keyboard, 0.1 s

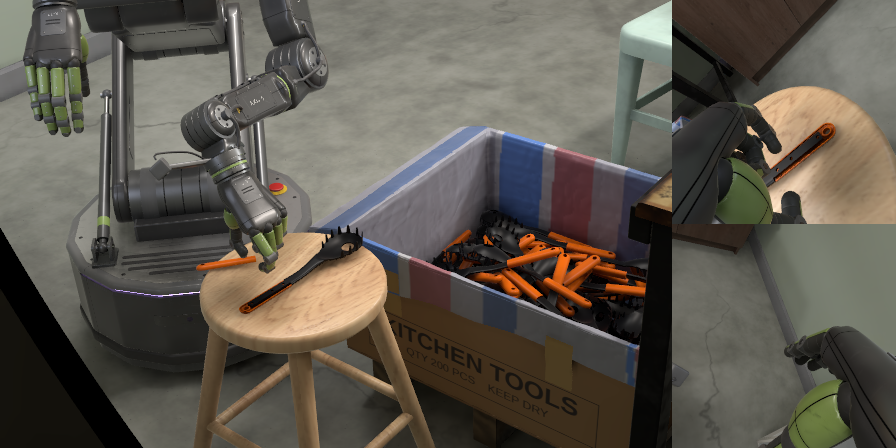R -404 610 1333, -1 100 0, 8 0 -100, 96, tips 15 -12 123, 21 106 124, 4 106 125, -13 107 122, -28 104 102. L -186 886 1322, 0 100 0, -63 1 78, 23, tips 17 -20 107, 18 -74 108, 6 -43 73, -10 -41 63, -22 -39 57. Camera 1379, -4 53 85, 100 7 0

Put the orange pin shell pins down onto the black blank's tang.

L> a7 f1 w9 e4 x1 ring 0 0 1 little -1 0 1
